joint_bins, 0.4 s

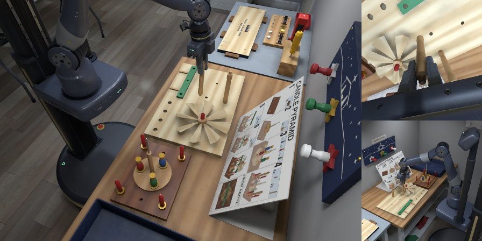R joints -28 31 80 -5 62 32, 504 213 190, 14 -1 -99, 4 100 -1, 19. Torso joints 479. Base. Camera 811 -456 774, -33 55 -77, 86 51 0

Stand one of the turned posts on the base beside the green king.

133 121 134 129 128 122 23 128 128 128 128
